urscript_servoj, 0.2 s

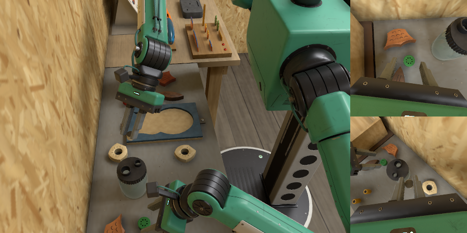R joints 111 -2 -106 96 80 -42 -131, 526 249 159, 33 54 -78, 86 -50 1, 20. L joints -22 63 23 132 -121 69 16, 474 433 49, 60 -13 -79, -22 -98 -1, 54. Torso joints 593. Camera 426 751 729, -3 -70 -71, -100 3 0
servoj([1.9384, -0.0287, -1.8576, 1.6754, 1.3892, -0.7301, -2.2868]) # right
rq_move(209) # right
servoj([-0.3875, 1.0977, 0.4101, 2.2966, -2.1077, 1.2018, 0.2801]) # left
rq_move(130) # left
set_torso([0.593])

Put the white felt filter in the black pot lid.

servoj([1.8993, -0.0948, -1.8367, 1.5882, 1.4209, -0.6873, -2.4187]) # right
rq_move(255) # right
servoj([-0.3871, 1.0977, 0.4092, 2.2965, -2.1080, 1.2010, 0.2800]) # left
